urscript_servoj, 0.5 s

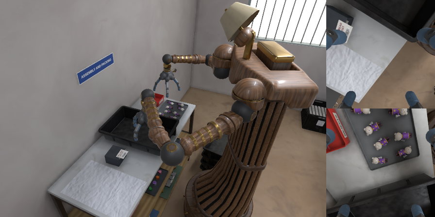R joints 97 75 -87 124 79 -101 -65, 456 -541 1068, 0 0 -100, 0 100 0, 195, tips 0 -110 179, 109 0 179, 0 109 179, -109 0 179. L joints 36 80 -84 115 79 -96 129, 614 63 1105, 9 -4 -100, -62 -78 -2, 162, tips 0 93 179, 88 0 179, 0 -88 179, -88 0 179. Torso joints 417. Base. Camera 521 1163 2067, -2 -82 -58, -100 2 0
servoj([1.7000, 1.3148, -1.5147, 2.1661, 1.3834, -1.7546, -1.1348]) # right
rq_move(0) # right
set_thumb([0.000, -0.110, 0.179]) # right
set_index([0.109, 0.000, 0.179]) # right
set_middle([0.000, 0.109, 0.179]) # right
set_ring([-0.109, 0.000, 0.179]) # right
servoj([0.6283, 1.4005, -1.4633, 2.0149, 1.3778, -1.6793, 2.2579]) # left
rq_move(44) # left
set_thumb([0.000, 0.093, 0.179]) # left
set_index([0.088, 0.000, 0.179]) # left
set_middle([0.000, -0.088, 0.179]) # left
set_ring([-0.088, 0.000, 0.179]) # left
set_torso([0.417])
set_base([0.000, 0.000, 0.0000])

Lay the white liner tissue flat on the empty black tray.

servoj([1.6995, 1.3154, -1.5144, 2.1641, 1.3838, -1.7550, -1.1358]) # right
servoj([0.8952, 1.3745, -1.5514, 2.0745, 1.2721, -1.5280, 1.4098]) # left
rq_move(89) # left
set_thumb([0.000, 0.077, 0.179]) # left
set_index([0.067, 0.000, 0.179]) # left
set_middle([0.000, -0.067, 0.179]) # left
set_ring([-0.067, 0.000, 0.179]) # left
set_base([0.000, 0.000, -0.0001])
